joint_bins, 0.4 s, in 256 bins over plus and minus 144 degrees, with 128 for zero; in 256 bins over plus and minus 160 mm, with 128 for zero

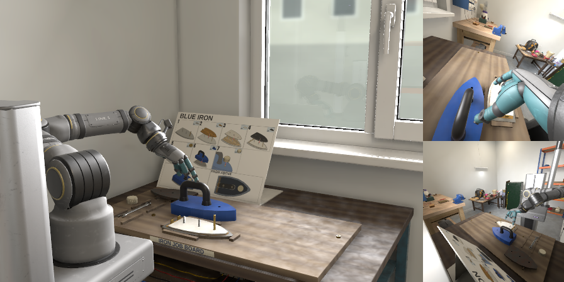R joints -73 79 -92 100 38 70 108, 491 -16 143, 40 -22 -89, -48 -88 1, 52, tips 12 -5 104, 13 83 105, 5 37 62. Torso joints 546. Base. Camera -642 -624 498, 89 42 -19, 42 -91 -1

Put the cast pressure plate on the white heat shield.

126 118 133 133 131 108 106 165 128 128 128 128 128 128 128 128 128 128 128 128 128
